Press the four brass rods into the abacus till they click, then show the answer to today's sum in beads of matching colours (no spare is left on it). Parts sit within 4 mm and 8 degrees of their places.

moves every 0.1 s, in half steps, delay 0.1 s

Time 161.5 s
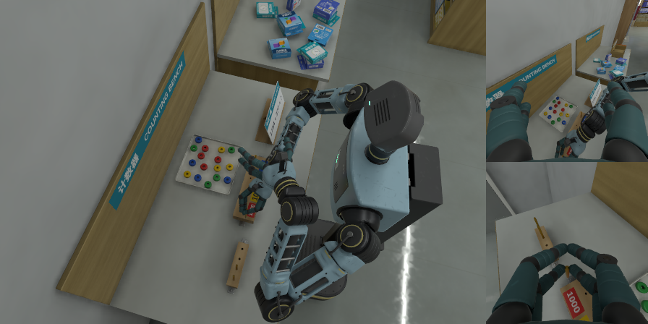C562 R512800362447561441426500567000t519494631i519507630m481510631r481490632e572773461 L521706368470533589595507530112t519566631i519434631m481434631r481566631e529751278

R523506637500512500500
R523510637500510500500
R523516635500510500500
R523522631500508500500
R520528617502508500500
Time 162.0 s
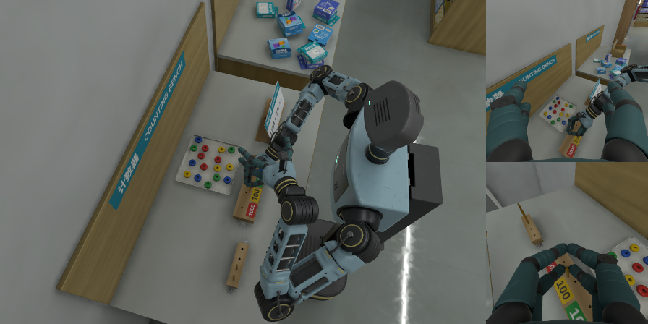C562 R516802390443561445431501573000t519494631i519508630m481510631r481490632e589762481 L521706368470533589595507530112t519566631i519434631m481434631r481566631e529751278

R516532597
R513536569502504500500i500496499
R509536544
R506530524500502500500
hold
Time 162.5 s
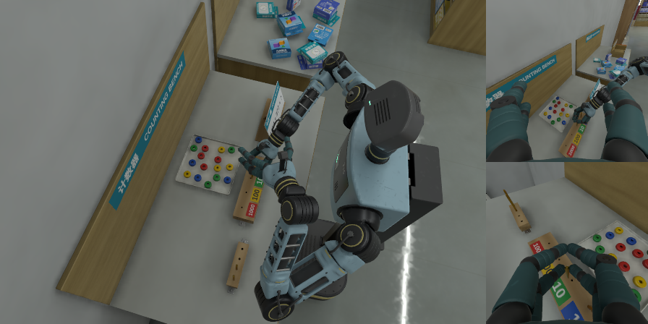C562 R518809406441561447433500575000t519494631i519507631m481510631r481490632e600752489 L521706368469533589595507530112t519566631i519434631m481434631r481566631e529751278

hold
R502502500
hold
hold
hold
Ri500497498
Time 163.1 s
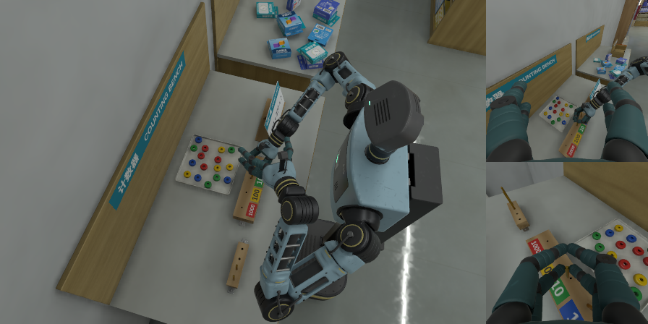C562 R518810407441561448434500575000t519494631i519507631m481510631r481490632e600752489 L521706368469533589595507530112t519566631i519434631m481434631r481566631e529751278

R502498496
hold
hold
Ri500497499
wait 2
R500500500i500496499
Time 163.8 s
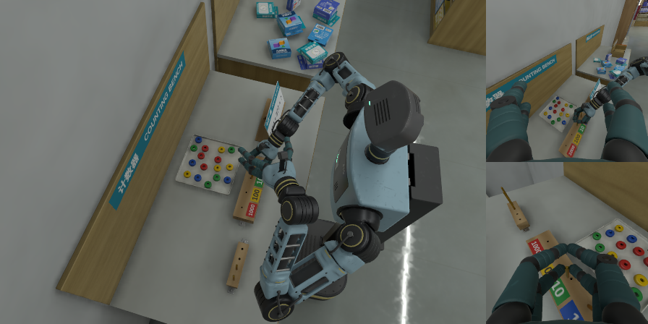C562 R518810407441561448434500575000t519494631i519508630m481510631r481490632e600753489 L521706368469533589595507530112t519566631i519434631m481434631r481566631e529751278

R498504504
R496506506
R495508508
R495508508
R496508506
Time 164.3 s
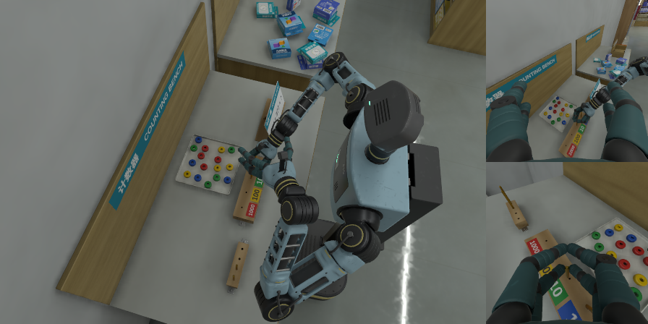C562 R517812408441561447434500575000t519494631i519507631m481510631r481490632e600753489 L521706368469533589595507530112t519566631i519434631m481434631r481566631e529751278

R500508504
R502508500
R504508500
R502506500i500497498
R502506500
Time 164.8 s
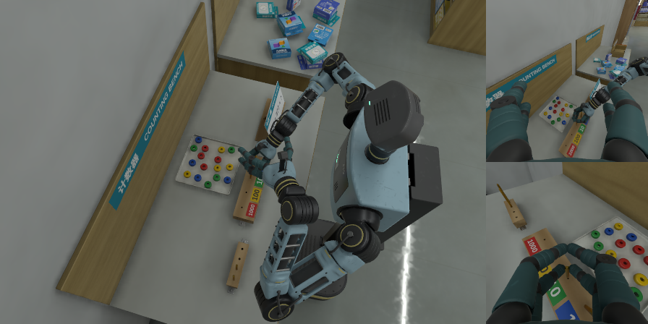C562 R517813409441561447434500575000t519494631i519507631m481510631r481490632e600753489 L521706368469533589595507530112t519566631i519434631m481434631r481566631e529751278

R502506500
R504508498i500497499
R504510498
R502512498
R502512500i500496499
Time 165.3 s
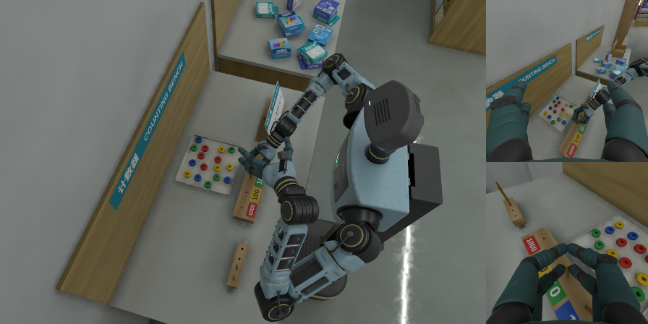C562 R517815409441561447434500575000t519494631i519508630m481510631r481490632e600754488 L521706368469533589595507530112t519566631i519434631m481434631r481566631e529751278

R502512500e494502498
Re494500498
hold
hold
hold
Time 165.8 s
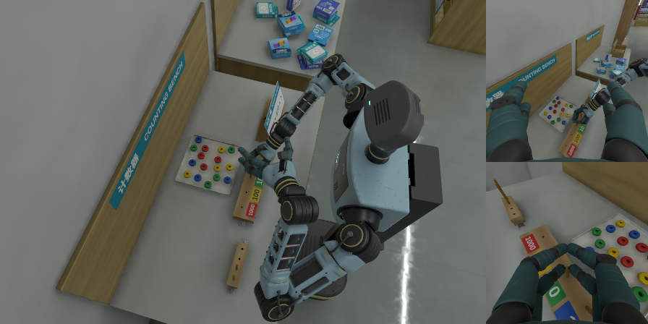C562 R517817409441561448434500575000t519494631i519507631m481510631r481490632e599754488 L521706368469533589595507530112t519566631i519434631m481434631r481566631e529751278

hold
R502496500t500499500i500500499m500498499r500502498
R502494500t500494500i500505500m500502499r500498499
R502488500t500491501i500507501m500504500r500495500
R502480500i500507501m500505500
R502472500
R506468496m500502500
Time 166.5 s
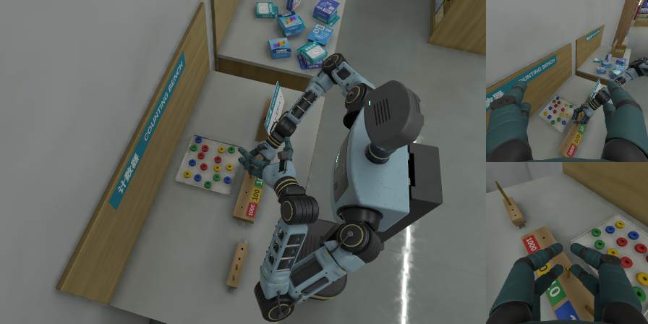C562 R517815409441561447434500575012t519486631i519513631m481514631r481486631e599754488 L521706368469533589595507530112t519566631i519434631m481434631r481566631e529751278

R513468489
R519480485
R521494483
R515508487
R509518491
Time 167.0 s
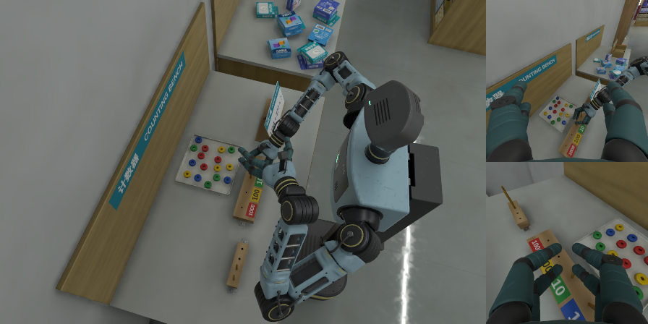C562 R520811407441561448434500575014t519485632i519515631m481515631r481485631e601752489 L521706368469533589595507530112t519566631i519434631m481434631r481566631e529751278

R504520496
R502518498
R502514500
hold
hold
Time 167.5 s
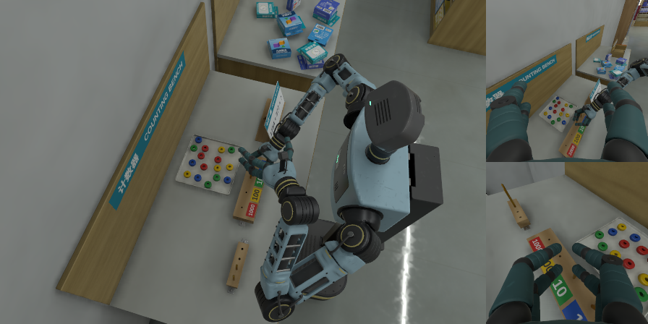C562 R520813406441561447434500575014t519485632i519515631m481516631r481485631e601754488 L521706368469533589595507530112t519566631i519434631m481434631r481566631e529751278

R504494500t500497500i500503500m500503501r500497500
R504478494
R498462472
R492450442500498500500
R486456409500496500500e446544467
R480464385500494500500
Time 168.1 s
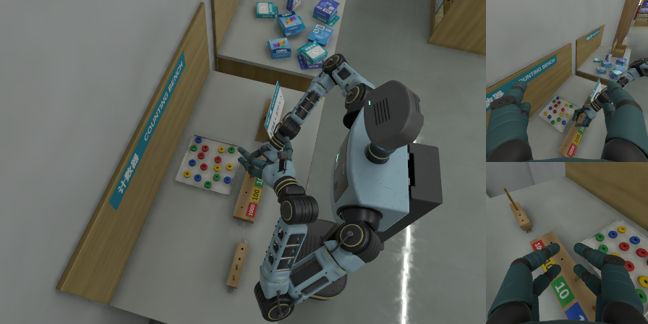C562 R519809402441561448434500575020t519482632i519518631m481518631r481482631e599755488 L521706369469533589595507530112t519566631i519434631m481434631r481566631e529751278

R478476373500492500500
R475484369500492500500
R477490367500492500500e420568409
R479494367500490500500e421558403
R479498367500490502500e423546399
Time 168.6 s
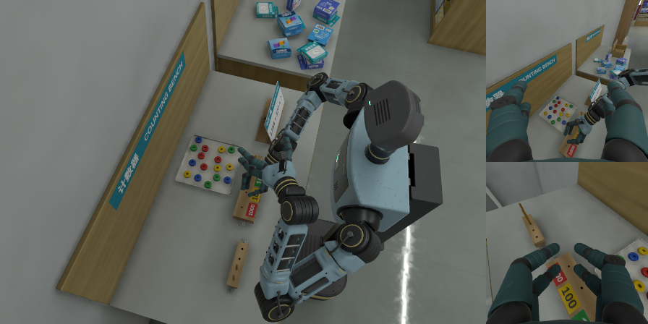C562 R514804378444562445430500571020t519482632i519518632m481518631r481482631e584769474 L521706368469533589595507530112t519566631i519434631m481434631r481566631e529751278

R479502367500490500500
R477504367500490502500
R479508369500490500500
R477512369500490500500e449514387
R478516371500492500500e453506387
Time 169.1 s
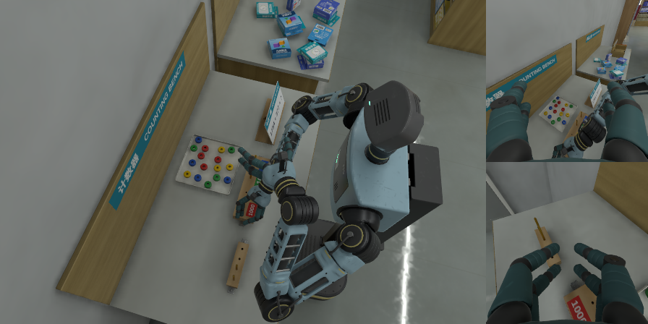C562 R510804351448562441425500566020t519482632i519518631m481518631r481482631e570777452 L521706368469533589595507530112t519566631i519434631m481434631r481566631e529751278

R478520371498492500500e458498384
R478524373498492502500e466494384
R480534379498492502500e476490383
R483542389e485488389
R489552417500496500500
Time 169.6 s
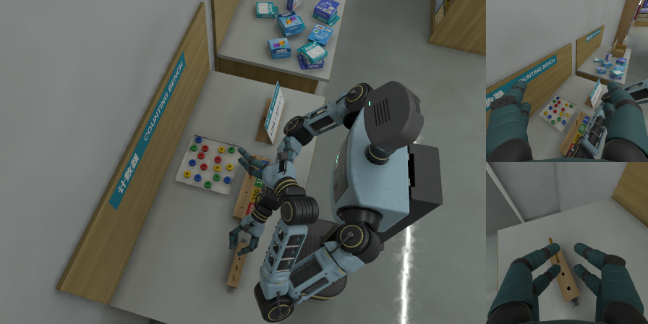C562 R505808327451562439422500562020t519482632i519518631m481518631r481482631e562777428 L521706368469533589595507530112t519566631i519434631m481434631r481566631e529751278

R493558448
R497554478500498500500
R500546494
R502530502
hold
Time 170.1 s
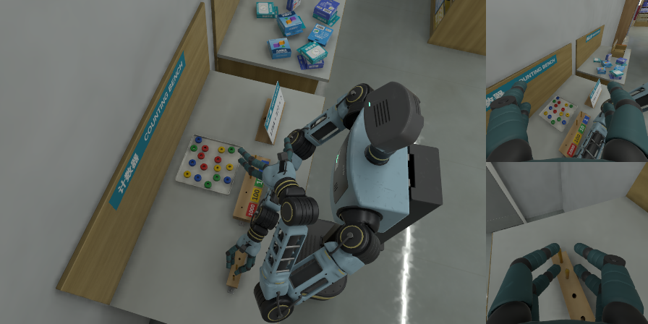C562 R503819312453562437420500560020t519482632i519518631m481518631r481482631e562776415 L521706368469533589595507530112t519566631i519434631m481434631r481566631e529751278

hold
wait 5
R502498504
hold
hold
hold
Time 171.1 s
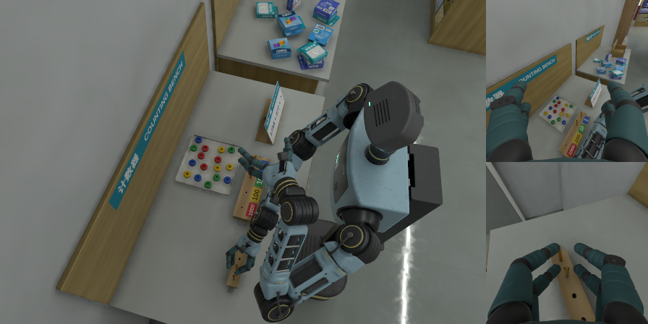C562 R503821313453562437420500560020t519482632i519518631m481518631r481482631e563776415 L521706368469533589595507530112t519566631i519434631m481434631r481566631e529751278

R504498504t500506500i500494500m500494500r500506500
hold
Rt500506500i500494500r500506500
Rt500506500i500494500m500494500r500506500
R504500502t500506500i500494500m500494500r500506500
Rt500506500i500494500m500494500r500506500
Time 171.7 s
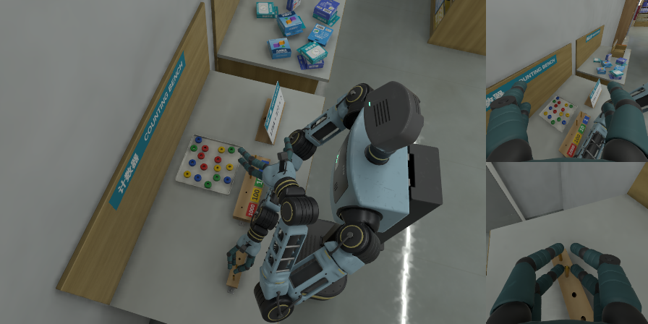C562 R503821313453562437420500560007t519489632i519512632m481512631r481489631e563777415 L521706368469533589595507530112t519566631i519434631m481434631r481566631e529751278

Rt500503499i500496499m500498499r500502499
Rt500503498i500495498m500493497r500507497
Rt500506496i500491495m500489494r500512494
Rt500504498i500494497m500491496r500509496
Rt500502499i500497498m500494497r500506497
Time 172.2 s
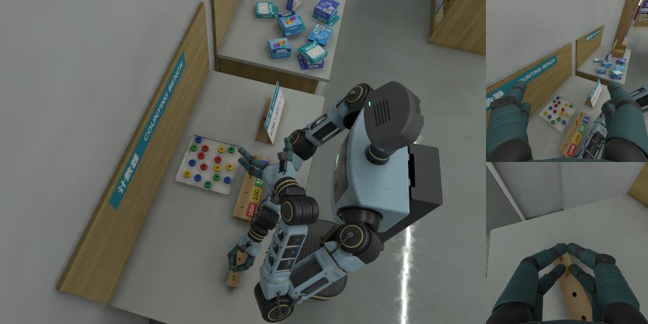C562 R503821313453562437420500560000t519494631i519507631m481510631r481490632e563777415 L521706368469533589595507530112t519566631i519434631m481434631r481566631e529751278

R502496502m500494498
R502492502
R502484502m500494498
R502474502
R502466502
R502458502
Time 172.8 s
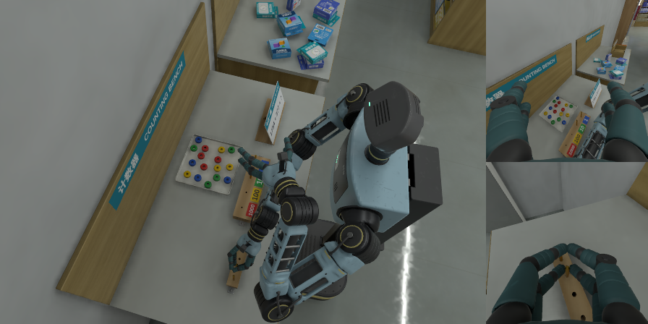C562 R503820313453562437420500560000t519494630i519507631m481510631r481490631e563777416 L521706368469533589595507530112t519566631i519434631m481434631r481566631e529751278

R504452504
R505446512e487490519
R506444526500502500500e488492531
R510446553500506500500e494500555
R513452581500508500500e503506576
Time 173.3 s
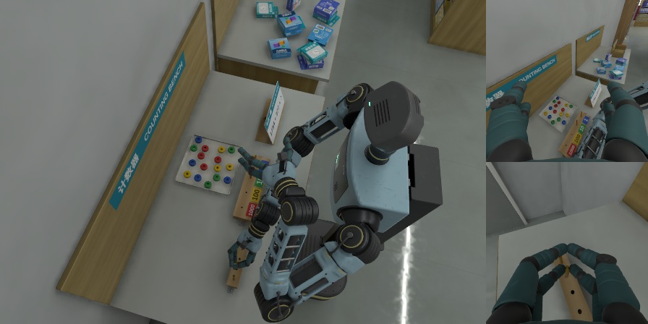C562 R503810314452562437420500560000t519494630i519507631m481510631r481490631e561775419 L521706368469533589595507530112t519566631i519434631m481434631r481566631e529751278

R517460605500510500500e514512595
R520468619500510500500e523510605
R520476625500512500500e531508606
R522484627500514500500t500501500e539504606
R520490627500516500500t500501500e545500605
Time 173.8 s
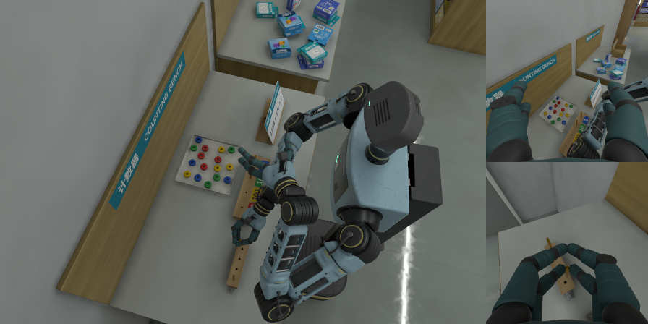C562 R506803331449562440424500565000t519494630i519507631m481510631r481490631e564777437 L521706368470533589595507530112t519566631i519434631m481434631r481566631e529751278

R520494627500516500500t500501499e551496603
R520498627500516500500e557490603
R520504629500514500500t500502499e563482600
R520508629500514500500e567476598
R520514627500514500500e570468596
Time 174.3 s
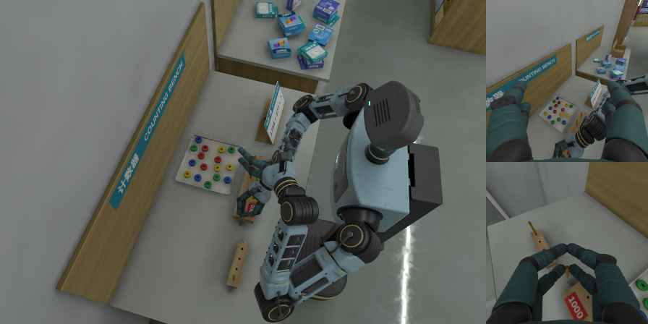C562 R509801357443561445431500572000t519494630i519507630m481510631r481490631e574776458 L521706368470533589595507530112t519566631i519434631m481434631r481566631e529751278

R520520623500512500500e570464588
R520526615500512500500e567458578
R516532595
R513536573502506500500
R509536548502504500500
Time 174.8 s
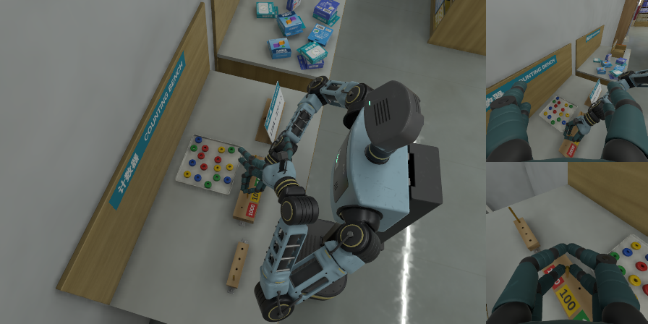C562 R513804382439561450437500578000t519494630i519507630m481510631r481490631e588769475 L521706368470533589595507530112t519566631i519434631m481434631r481566631e529751278

R506534528
R505522514500502500500
hold
hold
R502500500
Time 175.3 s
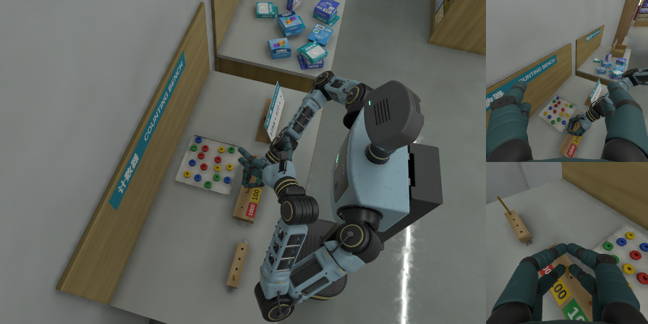C562 R514811390437562452439500579000t519494630i519507630m481510631r481490631e593767478 L521706368469533589595507530112t519566631i519434631m481434631r481566631e529751278

hold
hold
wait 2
R502498496
hold
hold
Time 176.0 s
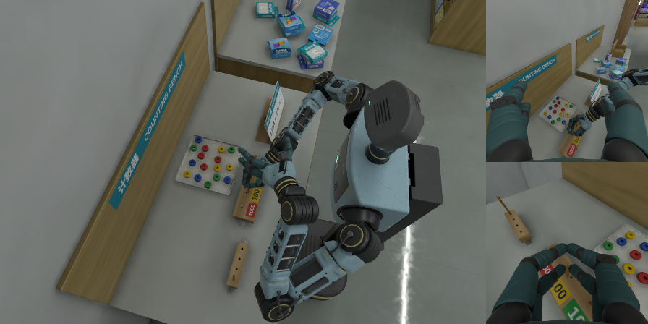C562 R514811390437562452439500580000t519494630i519507630m481510631r481490631e593767478 L521706368469533589595507530112t519566631i519434631m481434631r481566631e529751278

hold
R502500500
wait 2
R500500502
R498502506
R495504508
R495506510
